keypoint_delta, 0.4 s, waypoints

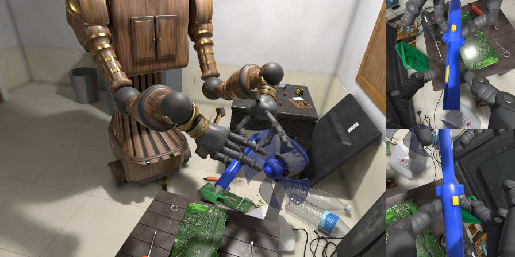R 129 430 559, 70 72 7, 62 -55 -56, 18, tips 0 -18 144, 23 78 145, 0 18 146, -23 77 145. L 189 416 635, -29 68 -68, -77 26 59, 39, tips 0 29 145, 23 -99 132, 0 -27 146, -23 -99 132. Camera 685, 1 51 86, 100 -3 0

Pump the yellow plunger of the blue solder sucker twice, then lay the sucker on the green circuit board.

R491509509528477474507487492t500529485i500500500m500457473r500500500 L501498466463492527479524522t500503500i500497498m500497500r500497498
